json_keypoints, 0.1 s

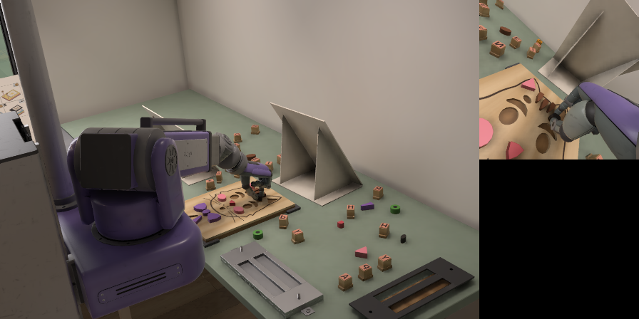R 511 413 40, 7 0 -100, 99 13 7, 0, tips 17 39 121, 17 61 122, 7 33 70, -8 29 64, -17 31 56. Base. Camera -182 -1002 883, 38 83 -42, 89 -45 -9
{"arm": {"points": [502.9, 412.1, 159.3, 501.0, 411.3, 38.9, 520.8, 413.9, 40.3], "thumb": [16.7, 38.8, 121.3], "index": [16.7, 61.2, 122.0], "middle": [6.8, 32.6, 69.8], "ring": [-8.1, 28.9, 64.2], "little": [-16.9, 31.3, 56.4]}, "base": [0.0, 0.0, 0.000]}

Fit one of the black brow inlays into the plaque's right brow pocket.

{"arm": {"points": [503.8, 413.5, 156.5, 501.2, 410.2, 36.1, 521.0, 413.2, 37.3], "thumb": [18.4, 49.8, 117.2], "index": [18.0, 50.7, 119.1], "middle": [6.7, 32.3, 70.1], "ring": [-8.5, 29.3, 63.0], "little": [-16.0, 30.9, 57.9]}}
